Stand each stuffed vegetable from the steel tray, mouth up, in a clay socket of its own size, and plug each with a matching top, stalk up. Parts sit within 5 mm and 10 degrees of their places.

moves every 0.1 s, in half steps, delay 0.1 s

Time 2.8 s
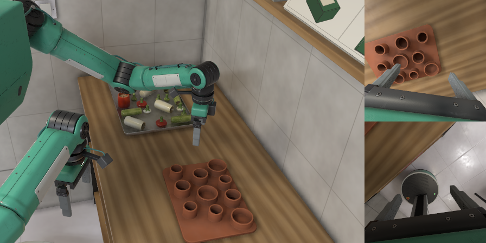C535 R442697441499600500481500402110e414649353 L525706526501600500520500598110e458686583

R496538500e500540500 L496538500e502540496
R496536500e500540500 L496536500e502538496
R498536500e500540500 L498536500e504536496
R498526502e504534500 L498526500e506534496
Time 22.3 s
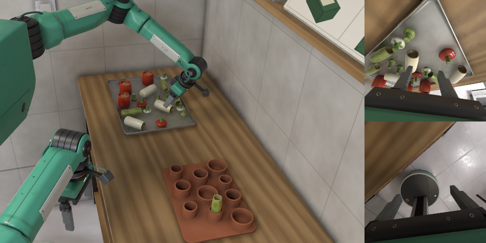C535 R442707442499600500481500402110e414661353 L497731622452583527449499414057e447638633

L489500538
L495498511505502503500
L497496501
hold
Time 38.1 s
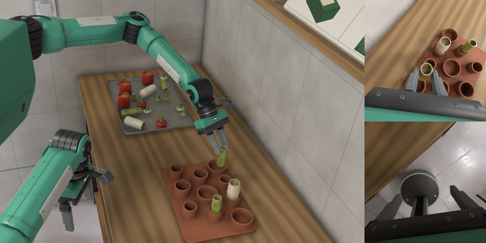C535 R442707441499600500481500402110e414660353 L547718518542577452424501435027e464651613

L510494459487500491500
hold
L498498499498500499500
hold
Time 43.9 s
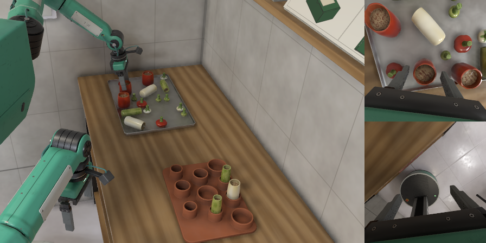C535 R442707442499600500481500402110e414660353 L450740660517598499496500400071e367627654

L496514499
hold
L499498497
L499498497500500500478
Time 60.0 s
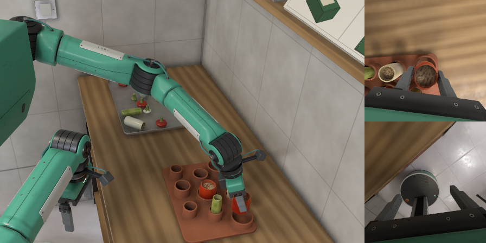C535 R442707441499600500481500402110e414660353 L557728475534594500500500400053e480662547

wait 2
L498496503
hold
L504504501
L512520496
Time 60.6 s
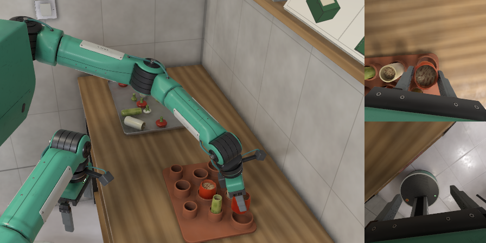C535 R442707441499600500481500402110e414660353 L557728475534594500500500400053e480662547

L513532494
L507534497
L499530502
L495530504
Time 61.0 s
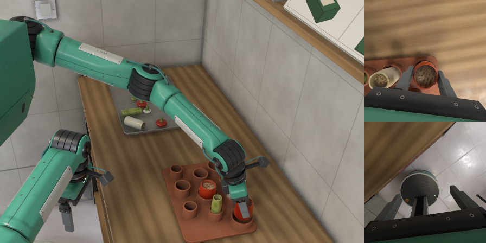C535 R442707441499600500481500402110e414660353 L560735474534594500500500400053e478666542

L498522503
hold
L497500501500500500517
hold
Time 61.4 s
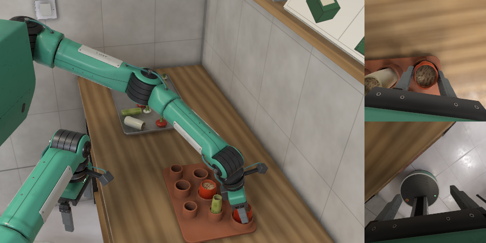C535 R442707441499600500481500402110e414660353 L560739474534594500500500400053e478667541

L496498502
hold
hold
hold
L498470503
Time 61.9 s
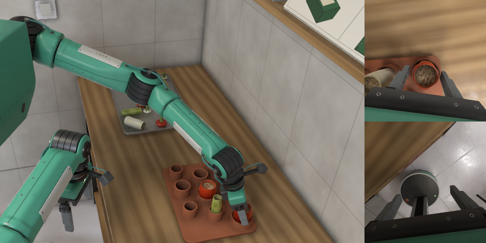C535 R442707441499600500481500402110e414660353 L560739474534594500500500400070e478667541

L498440503
L495404511
L488386526
L475392557499502502500
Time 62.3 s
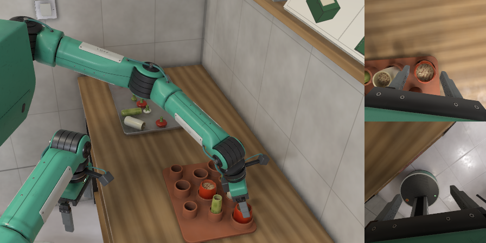C535 R442707441499600500481500402110e414660353 L559724476534594500500500400070e481659549

L463416590501504503500
L454452615499504504500
L448484624499504504500
L445502632501504506500
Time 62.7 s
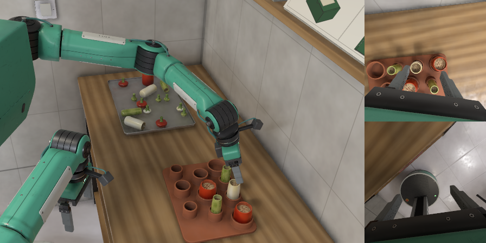C535 R442707441499600500481500402110e414660353 L551710496533594499497500400070e479654578

L445508629501504506500e460498624
L445510629499504504500e452494621
L445508629499504504500
L444510630502504504500
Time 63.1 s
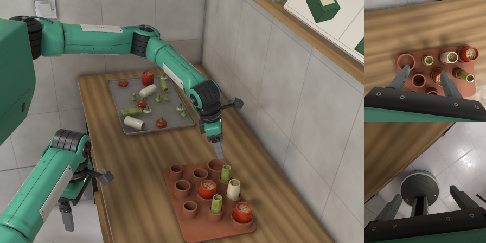C535 R442707441499600500481500402110e414660353 L540711523531595498494500400070e469653605

L444508630502504504500
L444508626499504504500
L446508627499504504500
L445510629499504504500
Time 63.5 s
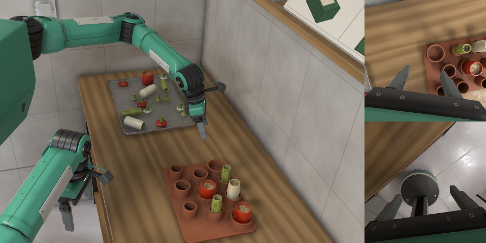C535 R442707441499600500481500402110e414660353 L528713551528596498491500400070e451651628

L445506624501504503500
L445506624501504503500
L446506623502504504503
L446508627502504504500
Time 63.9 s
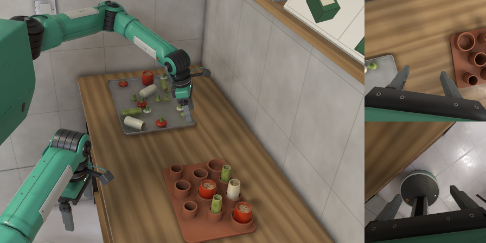C535 R442707442499600500481500402110e414660353 L517715579526596497488500401070e430647643

L446506623499504504500
L446506623499504504500
L447506625501504503500
L446506623501504503500
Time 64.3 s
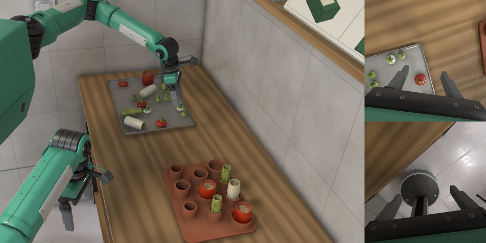C535 R442707442499600500481500402110e414660353 L505717607523597496484500401073e410640652

L446506623501504503500
L446504623501504503500e434478514
L445506624502504504500e440482508
L448506624502504501500e449482505
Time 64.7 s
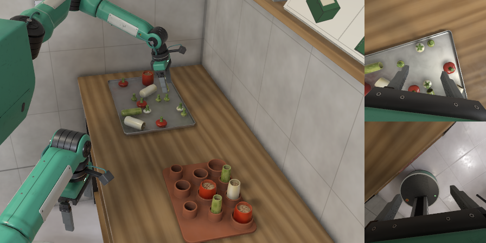C535 R442707442499600500481500402110e414660353 L494719635521598495481499402073e394634655

L446506623502504501500e457484503
L445504624502504504500e466490501
L446504623502504504500e476494501
L446506623501504503500e481496500
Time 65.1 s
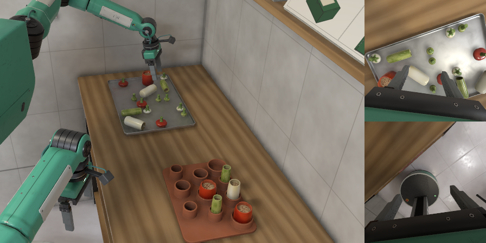C535 R442707442499600500481500402110e414660353 L483721662519598496478500402073e386631655

L451508616502504501500e493498500
L462522585e509504501
L477534547502502501500e514508500
L491524518
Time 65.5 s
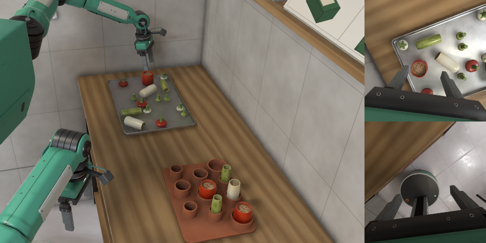C535 R442707442499600500481500402110e414660353 L473726684517598495476499403073e386632655

hold
hold
hold
hold
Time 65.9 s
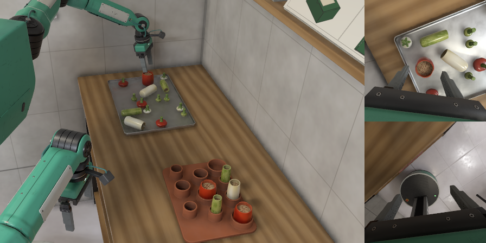C535 R442707442499600500481500402110e414660353 L473728685517598495475500403073e386632655

hold
L498498496
L499498494
L499496494
hold
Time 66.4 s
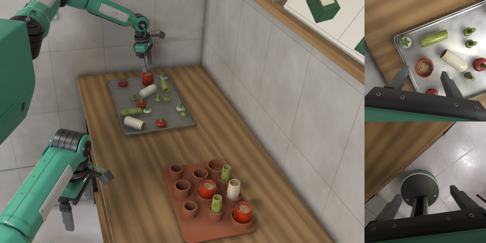C535 R442707442499600500481500402110e414660353 L473728685517598496475500403073e386632655

hold
L497516501
L497536501
L498548499
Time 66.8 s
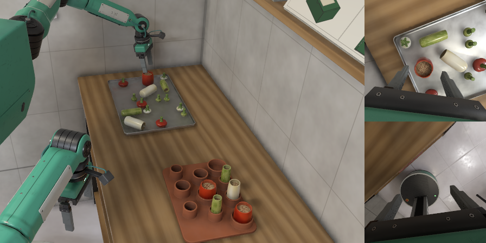C535 R442707442499600500481500402110e414660353 L473731685517598495475500403073e388633655

L497552501
L497542501
L497526501
L497512498
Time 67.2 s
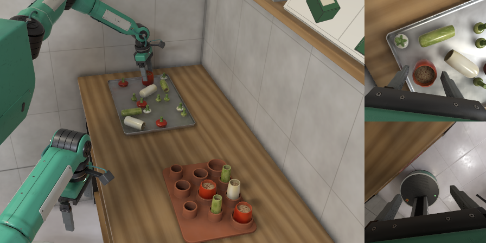C535 R442707442499600500481500402110e414660353 L473741685517598495475500403073e393635655

hold
L498498499
L498498499500500500476
hold
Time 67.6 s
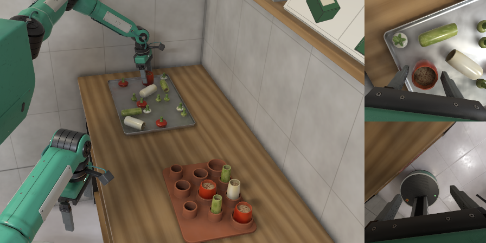C535 R442707442499600500481500402110e414660353 L473742685517598495475500403073e394635655

L498496499
hold
hold
hold
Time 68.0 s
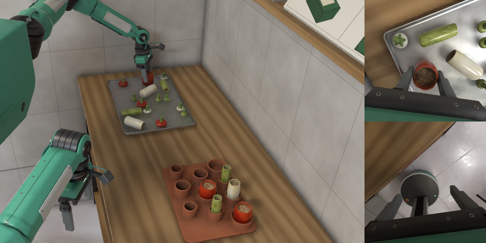C535 R442707442499600500481500402110e414660353 L473742685517598495475500403052e394635655

L497496498501500498496
L497492498
L498472499500500500500
L502448494
L508422477
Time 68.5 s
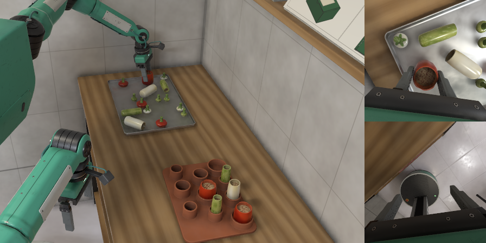C535 R442707442499600500481500402110e414660353 L473739685517598496475500403052e391633655

L518408454e467490503
L532432421e487500501
L546468396499502502500
L554492385
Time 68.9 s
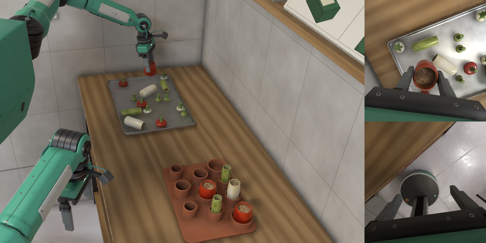C535 R442707441499600500481500402110e414660353 L479724672517598496475500403052e387632655

L556500381498502499500
L553502382
L551500381
L551502381500502500500
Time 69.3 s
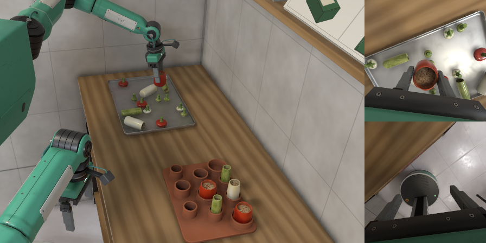C535 R442707442499600500481500402110e414660353 L491724647517598495474500403052e397635655

L551502381
L552502383500502500500
L553502382
L552502383498502499500
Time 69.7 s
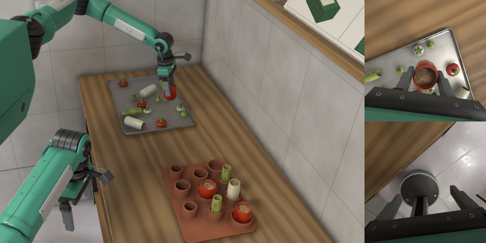C535 R442707442499600500481500402110e414660353 L503725621516599495473500404052e412641651

L553500382e588524467
L551502381500502500500
L552500383
L550504382500502500500
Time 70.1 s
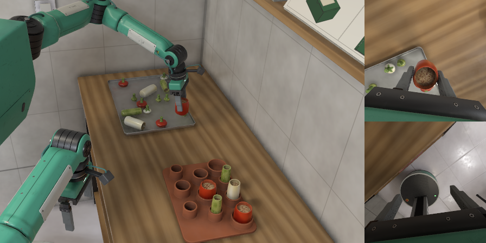C535 R442707442499600500481500402110e414660353 L515726595516599495472500404052e431647643

L552502383
L553502382
L552500383501502498500
L551500381
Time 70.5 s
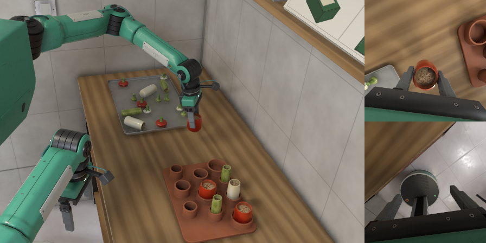C535 R442707442499600500481500402110e414660353 L527727570516599495471500404052e450653628

L552500383e578516413
L551500385498502499500e576512406
L548500390
L538502412
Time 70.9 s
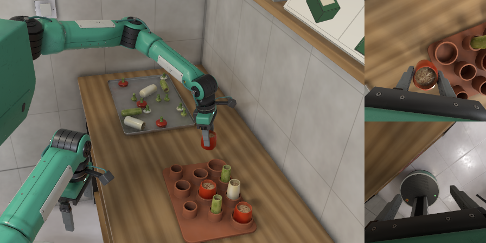C535 R442707441499600500481500402110e414660353 L539728545516599494470500405052e466656609

L526500438501502498500
L512498467
hold
hold
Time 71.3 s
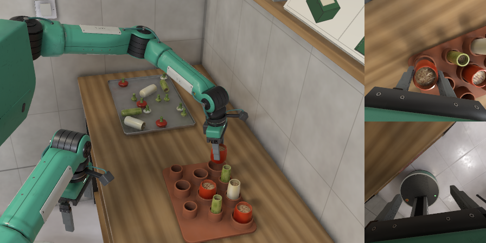C535 R442707441499600500481500402110e414660353 L545729533517598495469500405052e470657601

hold
hold
hold
hold
L496496502
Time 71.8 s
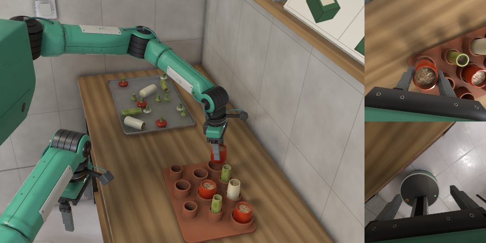C535 R442707441499600500481500402110e414660353 L544729533517598495469500405052e470657601

hold
hold
L498498499
hold
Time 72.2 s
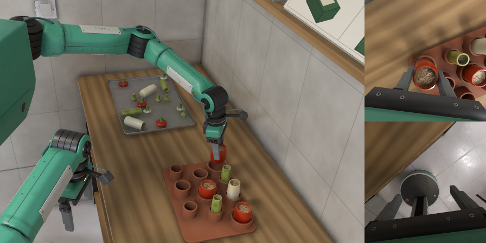C535 R442707441499600500481500402110e414660353 L544729533517598495469500405052e470657602

L497506501
L496524502
L497534501
L497532501
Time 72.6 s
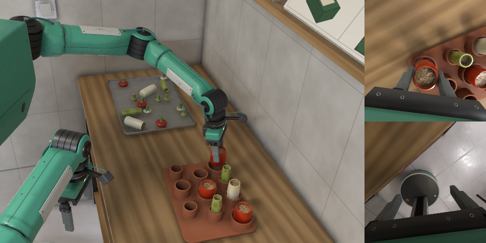C535 R442707441499600500481500402110e414660353 L544734533516598495469500405052e470659601

L497530501500500500500
L497528501
L497520501
L497508501
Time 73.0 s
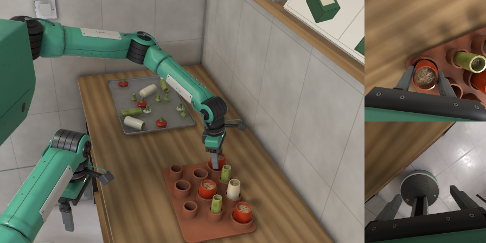C535 R442707441499600500481500402110e414660353 L544740534516599495469500405052e470662600

L498500499500500500518
hold
hold
hold
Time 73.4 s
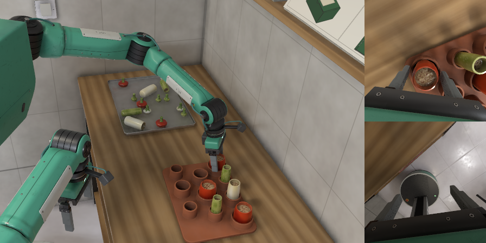C535 R442707441499600500481500402110e414660353 L544740534516599495469500405070e470663599

hold
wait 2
L497472501
L495442504
L480418520501496506500
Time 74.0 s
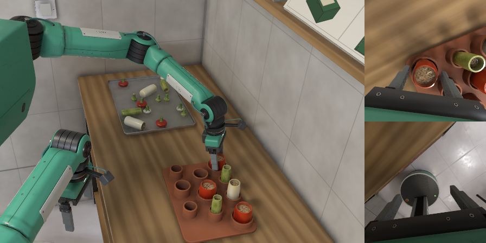C535 R442707441499600500481500402110e414660353 L544735534516599495469500405070e470660601

L457414544504490512496
L433446571506486520500
L413482594505482525500e458482568
L405508603506480528500e455488566
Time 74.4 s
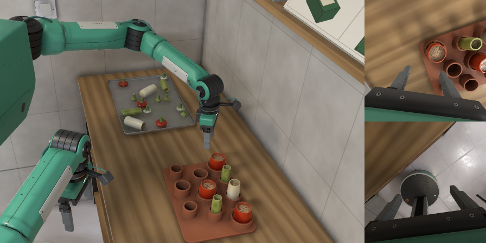C535 R442707441499600500481500402110e414660353 L531723548504600499479500402066e463653614

L404514604505478529495
L403516601504478531500
L401516600504478531497
L400516599502478530500
